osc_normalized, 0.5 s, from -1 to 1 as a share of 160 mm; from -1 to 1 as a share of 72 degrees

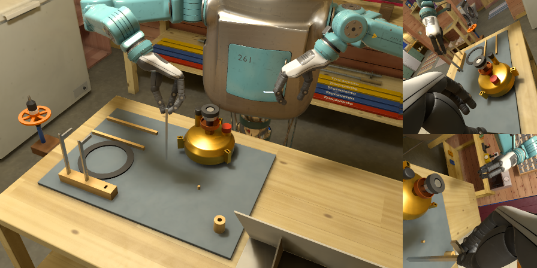R 523 -166 240, 44 14 -89, -26 97 2, 0, tips 14 36 124, 21 49 125, 4 53 125. L 362 121 226, 0 0 -100, -47 88 0, 34, tips 15 -22 124, 21 -71 125, 4 -72 125. Base. Camera 1243 112 792, -75 -20 -64, -27 96 1

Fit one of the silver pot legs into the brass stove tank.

[-0.374, 0.578, 0.080, 0.004, 0.014, 0.244, 1.00, 0.008, 0.001, -0.006, 0.000, 0.000, 0.000, 0.000, 0.000, 0.000, 0.000, 0.000, 0.000, 0.000, 0.000, 0.000, 0.29, 0.000, 0.000, 0.000, 0.000, 0.000, 0.000, 0.000, 0.000, 0.000, 0.000, 0.000, 0.000]
